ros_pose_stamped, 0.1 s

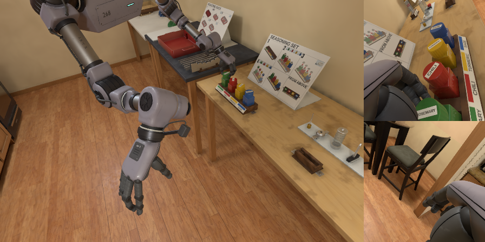R 576 -420 323, 13 -4 -99, -2 -100 3, 96, tips 15 -12 123, 26 105 124, 5 106 125, -16 106 122, -40 102 103. L 276 506 110, 0 0 -100, -100 2 0, 37, tips 16 -17 124, 22 -69 125, 5 -68 125, -12 -43 56, -28 -40 50. Base. Camera 872 -584 809, -53 55 -64, 79 60 -13
right_pose: {position: {x: 0.5761, y: -0.4197, z: 0.3233}, orientation: {x: 0.998, y: -0.011, z: 0.065, w: 0.018}}
right_gripper: {position: 0.0960}
right_thumb: {thumb_x: 0.0150, thumb_y: -0.0120, thumb_z: 0.1231}
right_index: {index_x: 0.0259, index_y: 0.1054, index_z: 0.1244}
right_middle: {middle_x: 0.0050, middle_y: 0.1063, middle_z: 0.1253}
right_ring: {ring_x: -0.0161, ring_y: 0.1062, ring_z: 0.1217}
right_little: {little_x: -0.0397, little_y: 0.1020, little_z: 0.1032}
left_pose: {position: {x: 0.2762, y: 0.5060, z: 0.1105}, orientation: {x: -0.700, y: 0.714, z: 0.000, w: 0.000}}
left_gripper: {position: 0.0368}
left_thumb: {thumb_x: 0.0158, thumb_y: -0.0169, thumb_z: 0.1243}
left_index: {index_x: 0.0225, index_y: -0.0695, index_z: 0.1253}
left_middle: {middle_x: 0.0050, middle_y: -0.0679, middle_z: 0.1247}
left_ring: {ring_x: -0.0118, ring_y: -0.0429, ring_z: 0.0555}
left_little: {little_x: -0.0278, little_y: -0.0404, little_z: 0.0504}
base: {forward: 0.0000, left: 0.0000, turn_left: 0.000}

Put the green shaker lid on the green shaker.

right_pose: {position: {x: 0.5760, y: -0.4201, z: 0.3235}, orientation: {x: 0.998, y: -0.011, z: 0.066, w: 0.017}}
left_pose: {position: {x: 0.2753, y: 0.5054, z: 0.1087}, orientation: {x: -0.592, y: 0.806, z: -0.001, w: 0.000}}
left_gripper: {position: 0.0218}
left_thumb: {thumb_x: 0.0180, thumb_y: -0.0479, thumb_z: 0.1162}
left_index: {index_x: 0.0215, index_y: -0.0554, index_z: 0.1214}
left_middle: {middle_x: 0.0050, middle_y: -0.0552, middle_z: 0.1200}
left_ring: {ring_x: -0.0117, ring_y: -0.0430, ring_z: 0.0554}
left_little: {little_x: -0.0276, little_y: -0.0404, little_z: 0.0503}
base: {forward: 0.0001, left: 0.0000, turn_left: 0.000}
